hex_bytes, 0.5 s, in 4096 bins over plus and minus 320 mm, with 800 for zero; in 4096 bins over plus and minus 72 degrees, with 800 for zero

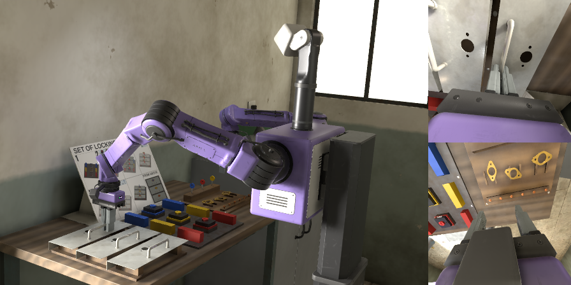R 84 509 2112, 0 100 0, 52 0 85, 66. L -304 618 1678, 0 100 0, -86 0 51, 7. Base. Camera 667, 1 19 98, 100 -6 0

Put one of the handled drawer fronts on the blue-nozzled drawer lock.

8008008008008008004B67877FF688800800800FFF800800800
